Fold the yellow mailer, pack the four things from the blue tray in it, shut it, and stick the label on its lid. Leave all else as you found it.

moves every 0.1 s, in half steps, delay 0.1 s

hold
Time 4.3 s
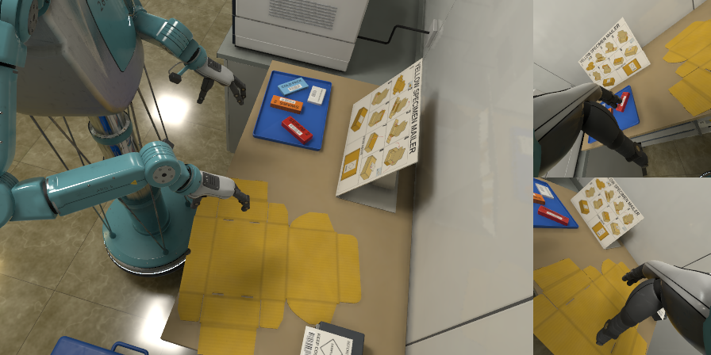C557 R484690353500600500600500507096t515488623i521606624m504606625e393634322 L480689436500600500400500493096t515512623i521394624m504394625e408658489

Le509498508
Le524496522
Le532496526
hold
hold
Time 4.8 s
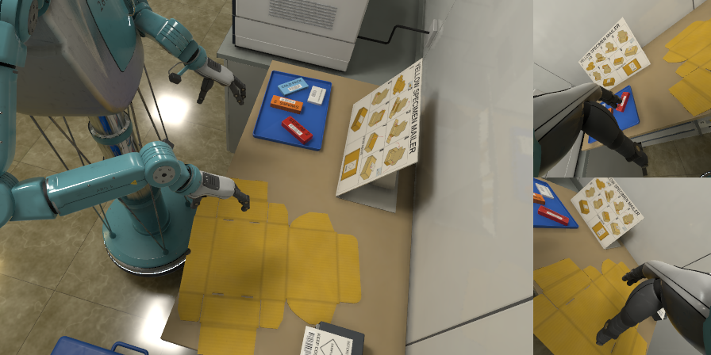C557 R484690353500600500600500507096t515488623i521606624m504606625e393634322 L480689437500600500400500493096t515512623i521394624m504394625e412657493

hold
B500498499
B500491492
B499478481
B498465469
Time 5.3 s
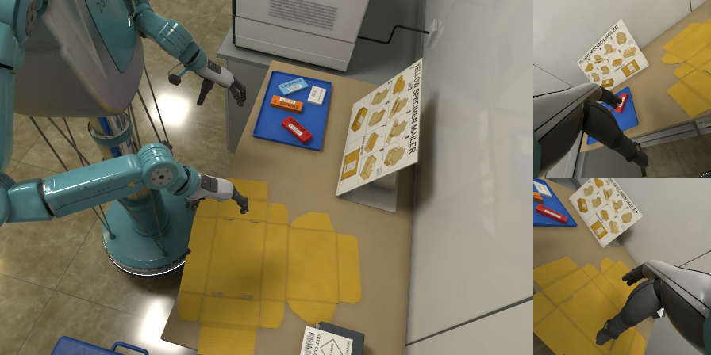C557 R483690349500600500600500505096t515488623i521606624m504606625e392634320 L480689433500600500400500495096t515512623i521394624m504394625e414657491

B497454460
B496446454
B496441450
B496441449
B496444451
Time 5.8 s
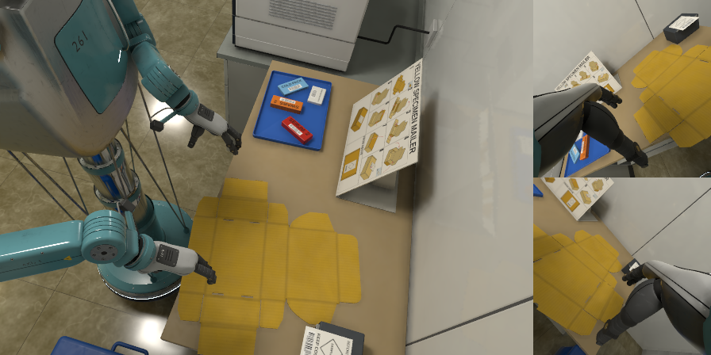C557 R465690306500600500599500488096t515488623i521606624m504606625e373634295 L477689389500600500401500512096t515512623i521394624m504394625e421657461

B496449455
B497457462
B498469472
B499482484
hold
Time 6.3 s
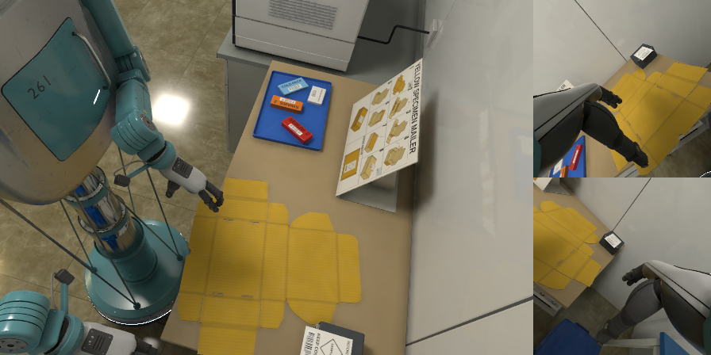C557 R444690272500600500597500474096t515488623i521606624m504606625e348634273 L467689352500600501404500526096t515512623i521394624m504394625e424657428

hold
hold
hold
hold
hold
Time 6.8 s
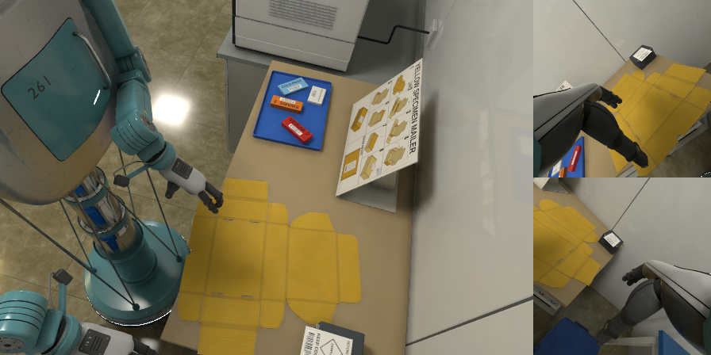C557 R444690273500600500597500474096t515488623i521606624m504606625e348634273 L468689353500600500403500526096t515512623i521394624m504394625e424657429

hold
hold
hold
hold
R546484508500496493500t500504501i500497501m500496500 L534486525507524490500t500497501i500503501m500504500
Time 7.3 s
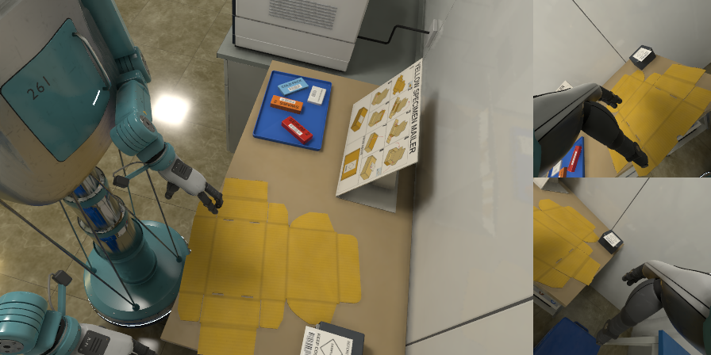C557 R444690273500600500597500474096t515488623i521606624m504606625e348634273 L468689353500600500404500526096t515512623i521394624m504394625e424657428

R593468520498494487500t500509501i500491501m500491500 L568472551514550479500t500491501i500509501m500509500
R614462525495492484500t500511501i500489501m500488500 L587466562516560475500t500489501i500511501m500512500
R614462525497492482500t500513500i500488500m500488500 L587466562516560478500t500489500i500512500m500512500
R608462521497492482500t500512500i500489500m500488500 L581464562516558478500t500489500i500511500m500512500
R607462520497492482500t500512500i500489500m500488500 L578464561516558475500t500488500i500511500m500512500
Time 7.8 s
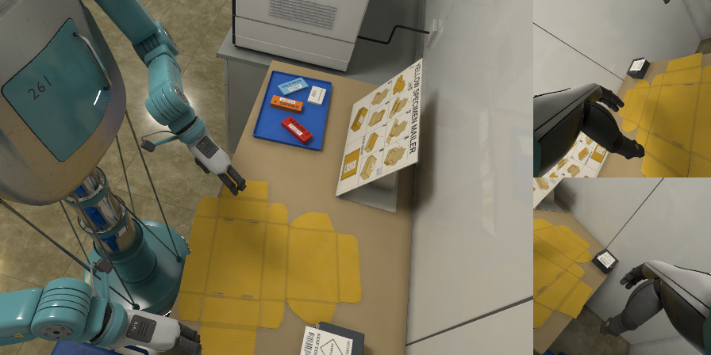C557 R469682278513599498597487480076t515501624i521592625m504593625e365641274 L487681367521598508426510567077t515500624i521408625m504407625e438652446

R610464523497490482500t500514500i500488500m500488500 L581466562516560475500t500487500i500512500m500512500
R611464525497490482500t500513500i500489500m500488500 L584468562516560478500t500488500i500511500m500512500e564418589
R610462523498492481500t500511500i500488500m500488500 L582470563516558478500t500489500i500512500m500512500
R608462521498492481500t500509500i500488500m500488500 L581468564518558477500t500490500i500512500m500512500
R608464521497492482500t500509500i500487500m500488500 L581468564518560477500t500491500i500513500m500512500
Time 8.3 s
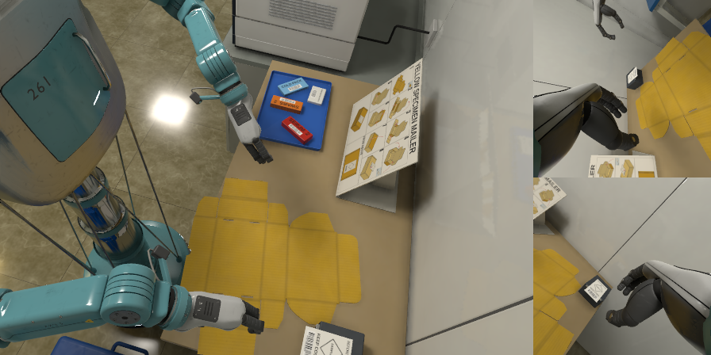C557 R500671284528596497595472488040t515519624i521575626m504575625e389645279 L509672384546589505475508597042t515483624i521425626m504425625e455633470

R601466522497492482500t500509500i500488500m500488500 L578468561514556479500t500491500i500512500m500512500
R564478515t500510500i500494500m500495500 L552480539508534487500t500490500i500506500m500505500
R521492504t500504500i500495500m500495500 L518492514t500493500m500502500
R499500498t500504500 Lt500492498i500507498m500504499
Rt500502499i500496499m500498499 Lt500499500i500502500m500503500
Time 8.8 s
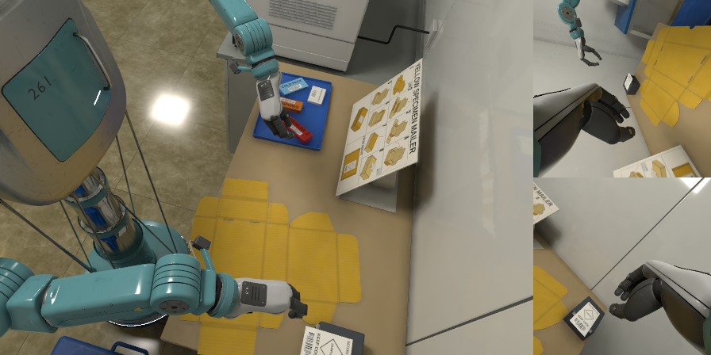C557 R517665288537593497593463493016t515530625i521562626m504562626e406642284 L523666394557582496507500600018t515470625i521437626m504437625e462617480

Rt501511497i500492497m500495498 L499502498t500496499i500503499m500502499
Rt500502499i500499499m500499499 Lt501486496i499508497m500504498
R503502500t500500501i500503501m500500501 L500504500t500501500i500499500m500501500
Rm500502501 L500504500t500494498i500504499m500503499
Lt499507502i501494502m500498501
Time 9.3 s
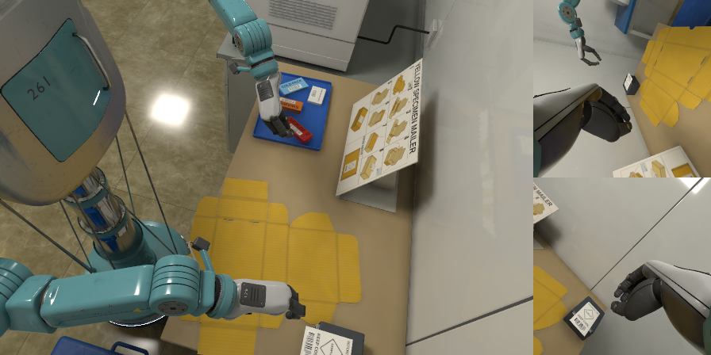C557 R517666288537593497593463493011t515534624i521560625m504560625e406642284 L523666394557582496507500600006t516463623i521443624m504441624e462617479

Lm500498501
hold
Lt500502501
R500502500
R500510500e498510501 L500508500e500510500
R500520500e500522503 L500518500e499524498
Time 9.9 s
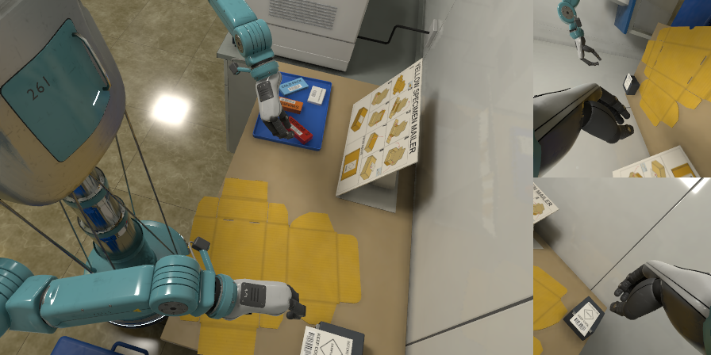C557 R517666288537593497593463493012t515533625i521561626m504561625e406643285 L523667394557582496507500600012t515467624i521440625m504440625e462618479

R500528500e500532503 L500530500e499534498
R500534500e498538501 L500536500e500540500
R500544500e498544501 L500544500e499546498
R500552500e500546503 L500552500e499550498
R502550499e500546503 L500550500e499550498
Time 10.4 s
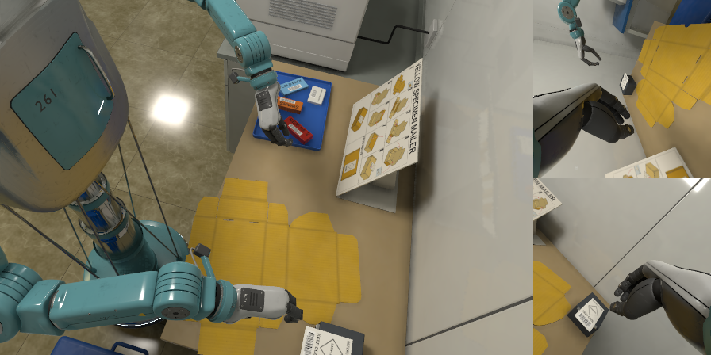C557 R517675288537593497593463493012t515533625i521561626m504561625e406651285 L523675393557582496507500600012t515467624i521440625m504440625e461626479

R500548500e500546503 L500546500e499548498
R500544500e498544501 L500544500e500546500
R500540500e500542500 L500540500e501542502
R500540500e500542500 L500540500e501542502
R500540500e500542500 L501538502e501542502
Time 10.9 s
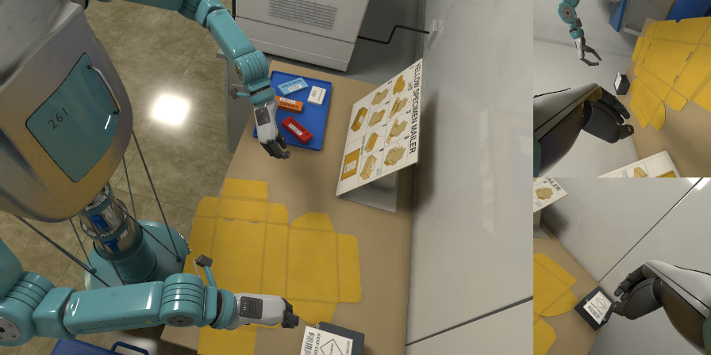C557 R517687288537593497593463493012t515533625i521561626m504561625e406663286 L523688393557582496507500600012t515467624i521440625m504440625e461639479

R500542500e500544500 L500542500e500544500
R500540500e502544499 L500542500e503544500
R500542500e502546499 L500542500e503546500
R500544500e502546499 L500544500e501546502
R500542500e502544499 L500542500e503544500
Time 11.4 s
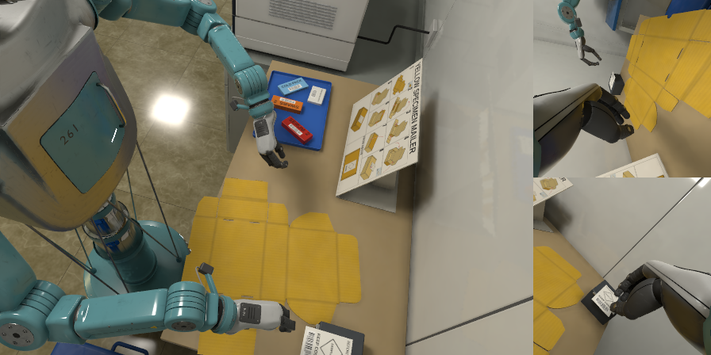C557 R517699288537593497593463493012t515533625i521561626m504561625e406675285 L523699394557582496507500600012t515467624i521440625m504440625e461651479

R500542500e502544499 L500540500e503544500
R500542500e500544500 L500542500e503544500
R500540500e502544499 L500540500e503544500
R500540500e502544499 L500540500e503544500
R500542500e502544499 L500542500e503544500
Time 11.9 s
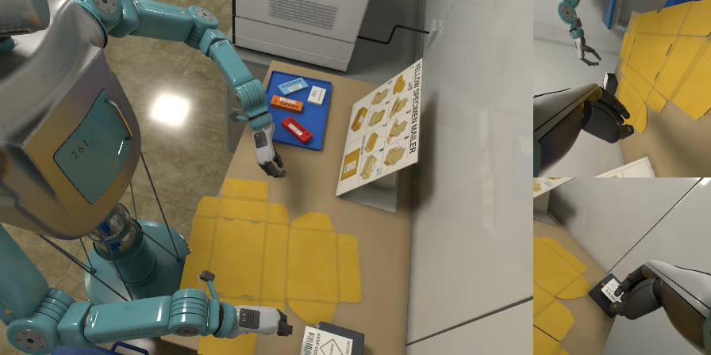C557 R517711288537593497593463493012t515533625i521561626m504561625e406689285 L523711394557582496507500600012t515467624i521440625m504440625e462665480

R500542500e502544499 L500540500e503544500
R500540500e502544499 L500540500e504544502
R500540500e502546499 L500542500e504544502
R500542500e502546499 L500542500e504544502
R500538500e500544497 L500536500e504544502
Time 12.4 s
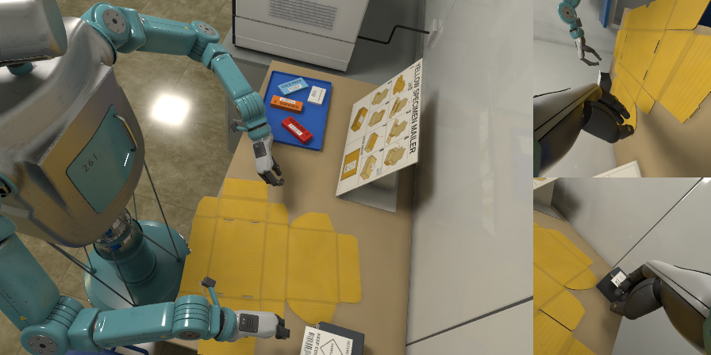C557 R517722288537593497593463493012t515533625i521561626m504561625e406702285 L523723393557582496507500600012t515467624i521440625m504440625e463677480

R500528500e502542496 L500528500e505540504
R500516500e502534496 L500520500e505530504
R500508500 Le501516502
hold
hold
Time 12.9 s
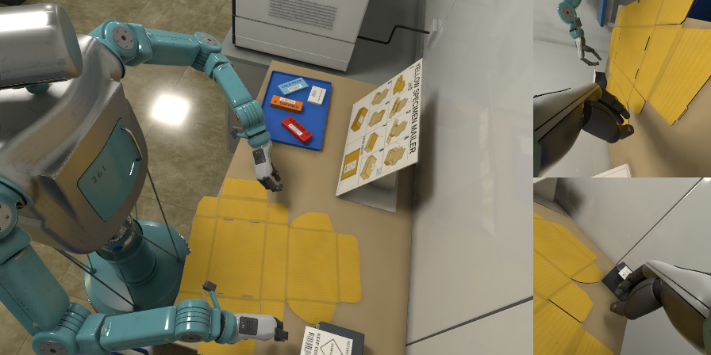C557 R517727288537593497593463493012t515533625i521561626m504561625e407708284 L523728393557582496507500600012t515467624i521440625m504440625e463683481

hold
hold
R499508498 L500508500
R496538498 L497540500
R492570496499500498500 L493570498502502499500
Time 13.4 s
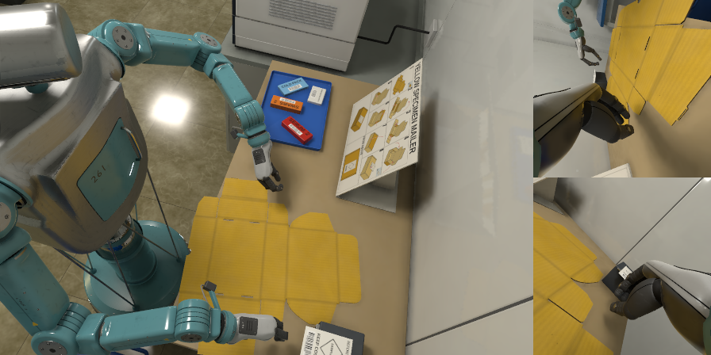C557 R517728288537593497593463493012t515533625i521561626m504561625e406708284 L523728393557582496507500600012t515467624i521440625m504440625e463684481

R492568499 L492568499
R490546503 L491546502500502500500
R474522512500506500500 L488522517500510500500
R451514524501514502500t500498500 L478512534500522500500
R422510539501518502500 L472512546501526502500
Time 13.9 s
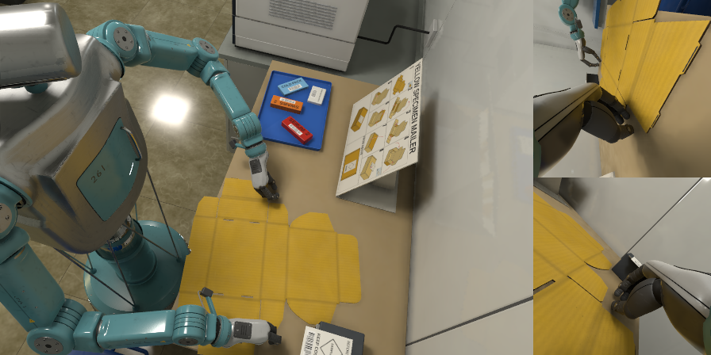C557 R512740289538592496592462490007t515539623i521561626m504561625e398714290 L520740395558581492513500599012t515467624i521439625m504440625e461685483

R403506548498518501500t500492502 L470512547502524503500
R405506544498518501500t500490502 L472510533
R419506536501516502500t499489503 L476510518504506502500
R438508524501510502500t499489503 L478510511
R455508514t499488503 L480510507i501500501
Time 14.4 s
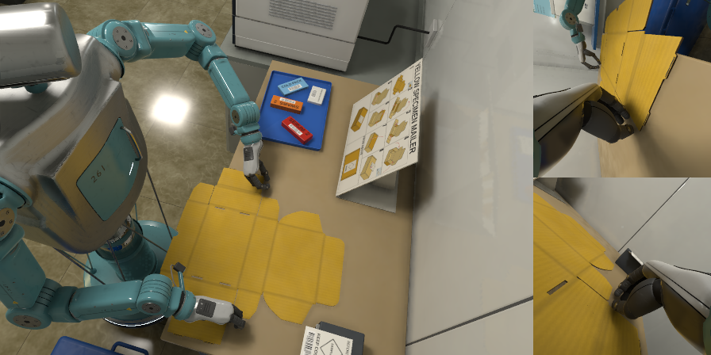C557 R490740299538592491589461477008t515538623i521561626m504561625e378720304 L514741402556581484527500596012t515467624i521440625m504440625e458679489

R475508506500502503500 L486510505i501499501
Rt499487502
Rt499486503 Li501498501
Rt499485503 Li501497501
R498506501t499482503i500502500m500503500 L495506504t500503500i502494501m500497500
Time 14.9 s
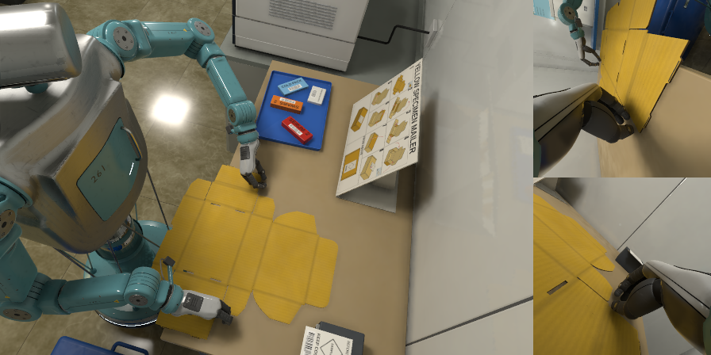C557 R486740300537592490589461476009t515537623i521561626m504561625e375720305 L512741402556581484527500596011t515467624i521442625m504440625e457679490

R500492500t499474501i500508499m500508500 L492488503t500508500i502487501m500492500
R504476499501500502500t500467500i500513500m500514500 L486468501501500502500t500514500i502479500m500487500
R511474494508502501500t500464497i500517500m500516500 L464466485498498501500t500517500i501477499m500484500
R520478490520504500500i500516500m500515500 L432484466t500518500i499483499m500483500
R539486486532508499500t500493499i500510500m500510500 L394496439497498502500t500514500m500486500
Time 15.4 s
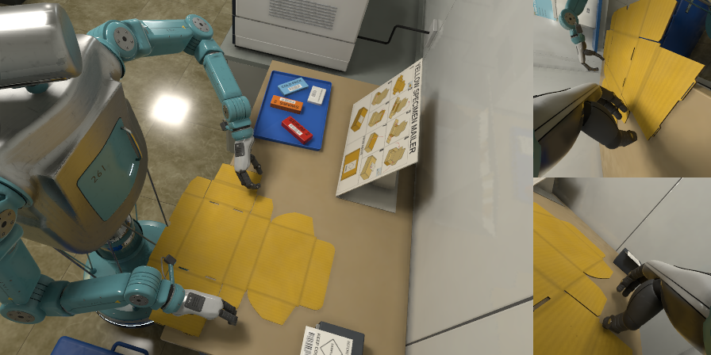C557 R488736299536593494589463473058t515502624i521575626m504576625e378720304 L506736401555582485526500597044t515481624i523419625m504425625e456677492

R557492482543510498500t502509501 L366498418
R572496479548510497500t502514502 L355496406497498502500
R578496477548510497500t500511501 L359496405497498502500
R576496481548510497500 L386500418496498501500
R564500485546508498500 L412508433497498500500
